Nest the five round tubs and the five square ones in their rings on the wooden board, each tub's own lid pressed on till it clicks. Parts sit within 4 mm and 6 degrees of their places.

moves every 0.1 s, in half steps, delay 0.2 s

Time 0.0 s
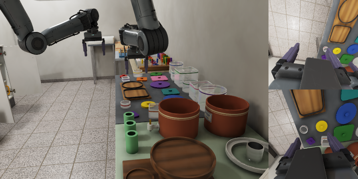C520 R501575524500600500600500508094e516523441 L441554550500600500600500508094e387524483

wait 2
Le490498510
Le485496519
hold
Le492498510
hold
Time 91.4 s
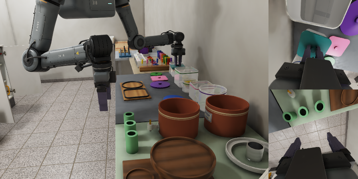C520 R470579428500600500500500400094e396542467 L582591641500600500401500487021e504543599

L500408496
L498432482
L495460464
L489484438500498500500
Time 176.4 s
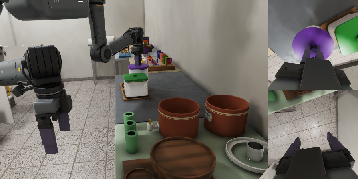C520 R446579370500600500500500400094e371541409 L503584603500600500451500413021e453547530

hold
hold
hold
L492500499
L479502498
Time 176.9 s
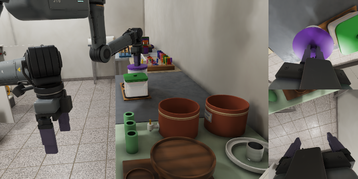C520 R446579370500600500500500400094e371541409 L503584603500600500451500413021e453547530

L463506496
L453508495
L463514496
L481520499
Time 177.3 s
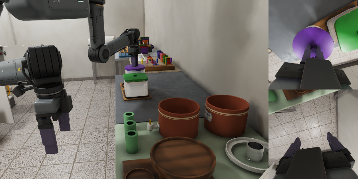C520 R446579370500600500500500400094e371541409 L494586602500600500451500413021e450547525

L493520502
L497516501
hold
L502502501500500500510
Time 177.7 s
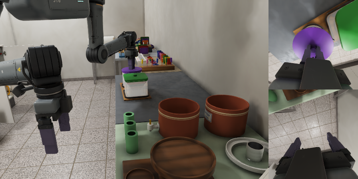C520 R446579370500600500500500400094e371541409 L493590602500600499451500413021e449547524

L502502501500500500506
hold
hold
hold
hold
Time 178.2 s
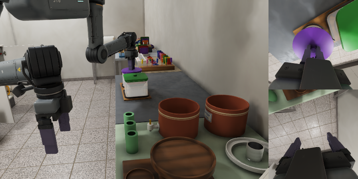C520 R446579370500600500500500400094e371541409 L493590602500600500451500413027e449547524

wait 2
L500492500
L501480498500500500540
L507466498500500500540
L514456497500500500540
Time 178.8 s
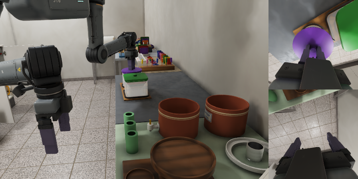C520 R446579370500600500500500400094e371541409 L493588602500600500451500413027e449547524

L533460491500500500540
L553470484500500500540
L572474480500500500540
L581476480500500500540
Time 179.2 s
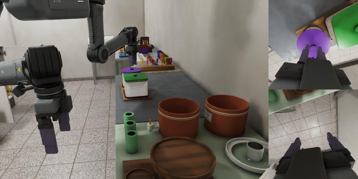C520 R446579370500600500500500400094e371541409 L498580600500600500451500413045e451547527

L574478481500500500528
L560482482
L541488488
L526494493
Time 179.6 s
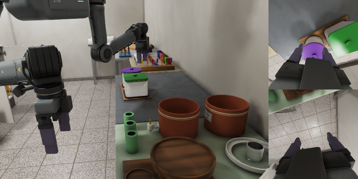C520 R446579370500600500500500400094e371541409 L516575596500600500451500413091e456547534

L511498498
hold
hold
hold
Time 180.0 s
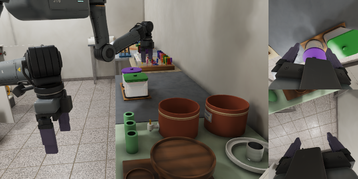C520 R446579370500600500500500400094e371541409 L519574595500600500451500413094e458547535

hold
hold
hold
hold
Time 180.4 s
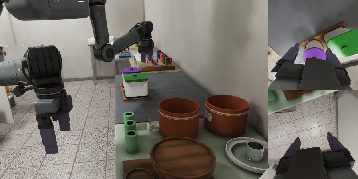C520 R446579370500600500500500400094e371541409 L519574595500600500451500413094e458547535

hold
hold
hold
hold
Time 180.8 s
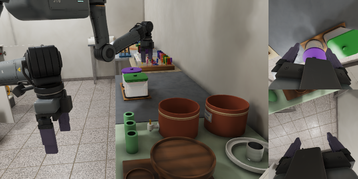C520 R446579370500600500500500400094e371541409 L519574595500600500451500413094e458547535

done
